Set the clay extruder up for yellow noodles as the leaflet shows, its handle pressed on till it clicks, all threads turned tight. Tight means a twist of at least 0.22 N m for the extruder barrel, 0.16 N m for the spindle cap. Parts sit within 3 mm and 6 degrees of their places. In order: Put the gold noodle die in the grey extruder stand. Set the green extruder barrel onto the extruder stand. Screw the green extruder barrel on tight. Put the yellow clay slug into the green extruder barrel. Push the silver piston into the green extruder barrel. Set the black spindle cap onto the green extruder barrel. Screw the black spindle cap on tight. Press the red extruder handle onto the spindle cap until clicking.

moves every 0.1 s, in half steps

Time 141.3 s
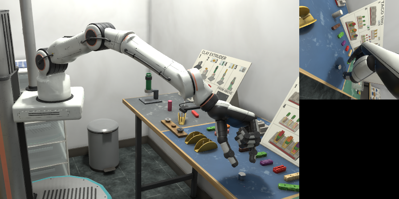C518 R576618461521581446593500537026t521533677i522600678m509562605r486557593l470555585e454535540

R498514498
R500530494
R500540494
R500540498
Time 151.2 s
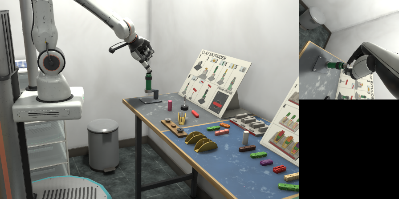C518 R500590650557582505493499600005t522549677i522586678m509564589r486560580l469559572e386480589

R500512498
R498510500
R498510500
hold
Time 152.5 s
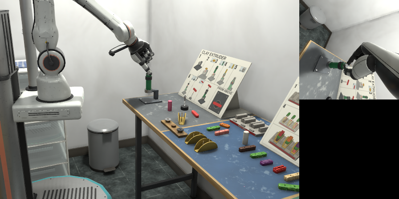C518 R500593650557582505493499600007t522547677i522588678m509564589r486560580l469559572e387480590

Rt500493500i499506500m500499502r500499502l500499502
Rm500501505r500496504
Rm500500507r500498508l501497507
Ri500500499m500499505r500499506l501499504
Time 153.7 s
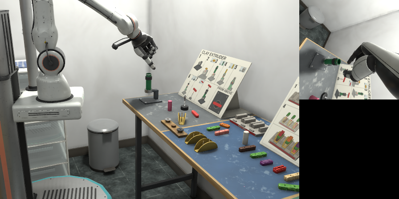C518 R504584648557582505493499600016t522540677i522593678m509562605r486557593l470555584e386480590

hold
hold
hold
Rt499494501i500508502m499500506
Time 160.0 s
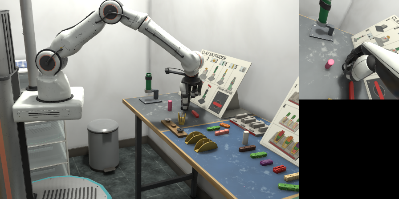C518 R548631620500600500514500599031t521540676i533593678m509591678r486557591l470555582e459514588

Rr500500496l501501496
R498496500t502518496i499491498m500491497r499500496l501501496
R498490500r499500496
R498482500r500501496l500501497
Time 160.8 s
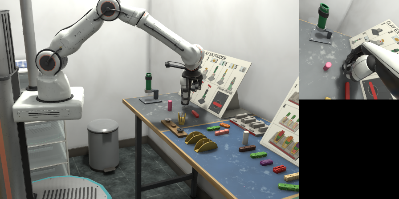C518 R548622620500600500514500599030t522540676i534592678m509590678r486558582l470558574e456511588

hold
R498496500r499502498l500501499
hold
hold
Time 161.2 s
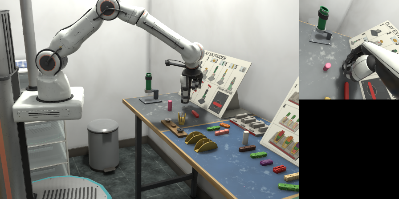C518 R548621620500600500514500599030t522540676i534592678m509590678r486560580l469559573e456511589

R498478500
R496456502
R479444515498494500500
R459444531498486502500
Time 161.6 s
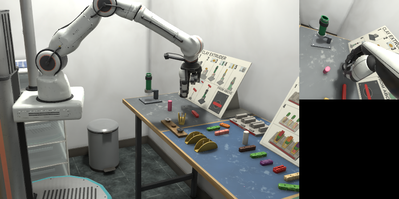C518 R546614622500600500512500599030t522540676i534592678m509590678r486560580l469559573e453507589

R444440544500480502500
R436438550500478502500
R432436554498478502500
R432434552500478502500
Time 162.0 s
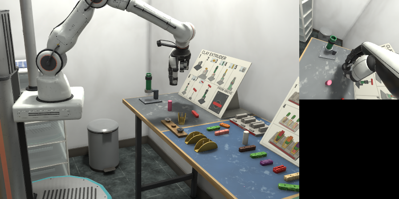C518 R531599634501600499494501600029t522540676i534592678m509590678r486560580l469559573e443498594

R432434550500478502500
R432436550500478502500
R430442548502480502500
R430450546502480502500
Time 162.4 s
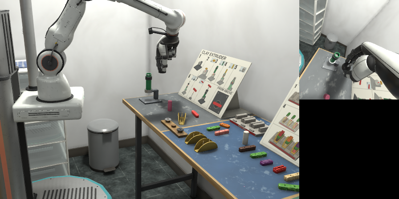C518 R518587643501600499481501598029t522540676i534592678m509590678r486560580l469559573e431491597

R435458540502482504500
R443470534502484504500
R453488524502488504500t503518496r500501499
R467506515502492504500
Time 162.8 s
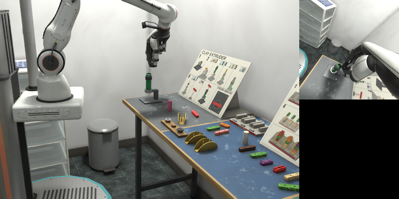C518 R505581651501600500468500595029t522540677i534593678m509590678r486560580l469559573e424488598

R482516505
R494518500
R498512498500500500500
hold
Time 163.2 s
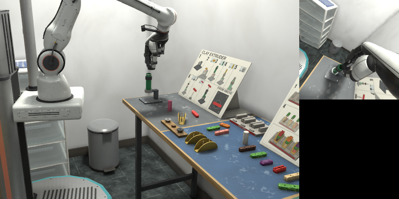C518 R504585652500600500467500595029t523540677i534593678m509590678r486561580l469559573e424488599

hold
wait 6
R496496498
hold
hold
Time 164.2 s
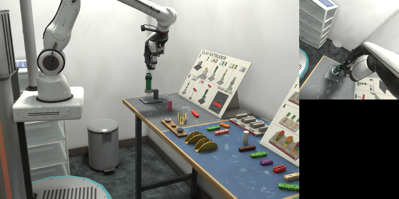C518 R504585652500600500467500595029t523540677i534593678m509590678r486561580l469559573e424488599

hold
R490504498
R484510497
R482516497498500500500
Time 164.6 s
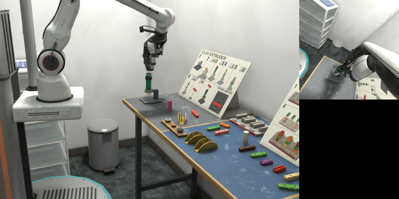C518 R502586651500600500467500595029t523540677i534593678m509590678r486561579l469559573e423487599

R484518497
R492516498
R496512498
R498512498
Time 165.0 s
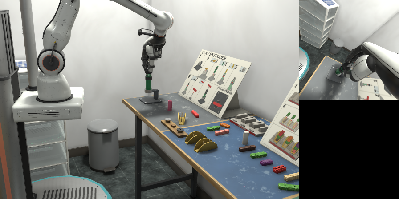C518 R500590651500600499467501595029t523540677i534593678m509590678r486561579l469559573e423487599

R498510498
hold
hold
R498502496500518500500
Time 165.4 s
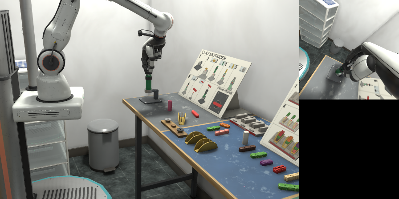C518 R500591651500600499469501595029t523541677i534593678m509590678r486561579l469559573e423487599

R498502496500538500500
R496502496500564498500
R496500496502584498500
R494498496502586498500
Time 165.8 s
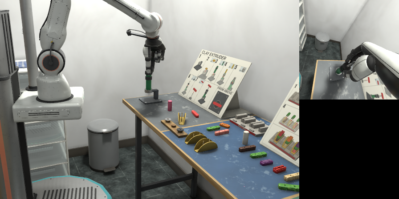C518 R500592651499600499520501598029t522541677i534593678m509590678r486561579l469559573e411483596

R494498496500578498500
R492498496500568496500
R492498498500556496500
R494498498500548498500
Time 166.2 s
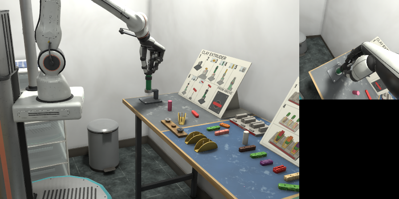C518 R500591650499600500564501577029t522541677i534593678m509591678r486561579l469559573e397481593

R494498498498544498500
R492498498498540498500
R494498498500536498500
R494498498500532498500
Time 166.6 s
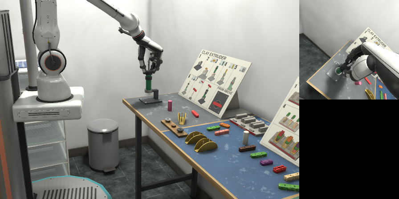C518 R500591650500600501584500555029t522542677i534594678m509591678r486561579l469559573e391480591

R494498498498530498500
R494498498498530500500
R496498498498530500500
R496498498498530500500
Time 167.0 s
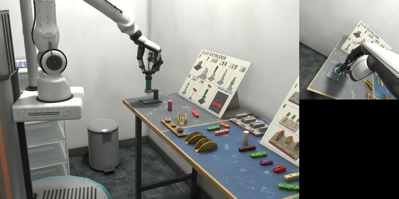C518 R499591650500600500594500534029t522542677i534594678m509591678r486561579l469559573e389480590

R496498498498532500500
R496498498500538500500
R496498498500542500500
R496498498498546500500
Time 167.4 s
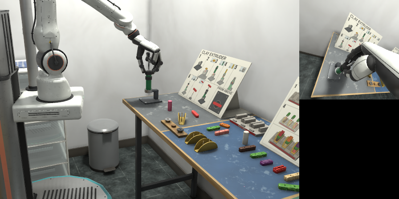C518 R499591650499600501600501505029t523542677i534594678m509591678r486561579l469559573e389480591

R496498498498562498500
R496496500498578498500
R498496500498588500500
R498496500498596500500t501516495i498489498
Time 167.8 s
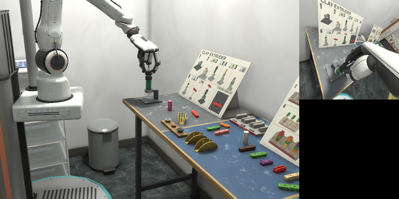C518 R498592651500600501585500447029t523541677i534594678m509590678r486561579l469559573e397481598

R498496500498602500500
R500496502498604502500
R500496502498604502500
R500496502498604502500
